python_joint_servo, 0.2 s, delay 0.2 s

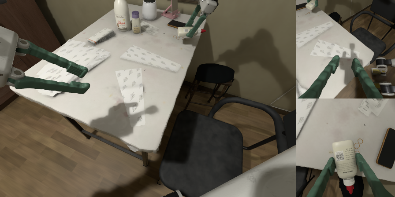R joints 146 36 -111 42 -72 25 32, 821 -480 86, 28 17 -94, 90 -39 20, 54. L joints 129 39 -60 122 -71 15 -96, 527 42 202, 4 -70 -72, -99 7 -12, 34. Torso joints 203. Camera 257 -27 436, 54 -22 -81, -37 -93 0
right.servo_j([2.540, 0.630, -1.930, 0.740, -1.265, 0.431, 0.564])
right.gripper.move(0.054)
left.servo_j([2.245, 0.677, -1.042, 2.122, -1.231, 0.258, -1.674])
left.gripper.move(0.034)
torso.move(0.203)

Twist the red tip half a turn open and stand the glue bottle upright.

right.servo_j([2.599, 0.470, -2.191, 0.682, -1.312, 0.658, 0.346])
right.gripper.move(0.050)
left.servo_j([2.322, 0.656, -1.117, 2.086, -1.225, 0.260, -1.540])
